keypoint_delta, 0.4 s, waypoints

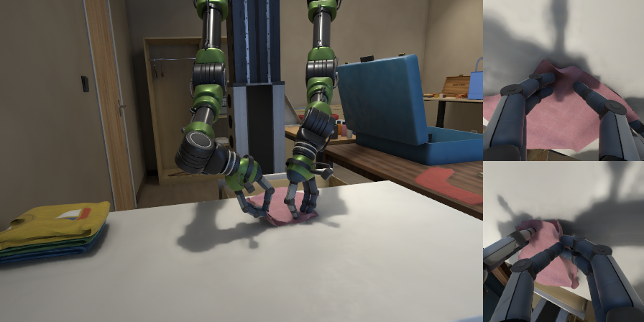R 40 309 734, 40 89 19, -87 44 -21, 0, tips 0 -7 144, 12 4 145, -12 2 146. L 145 331 768, 0 100 0, -72 0 -69, 28, tips 0 23 146, 12 -21 147, -12 -23 146. Base. Camera 1149, -1 24 97, 100 4 0

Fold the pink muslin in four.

R500500500t500521488i500485492m500481490 L500503502512500510489500488t500490500i500509500m500507500 B500500500
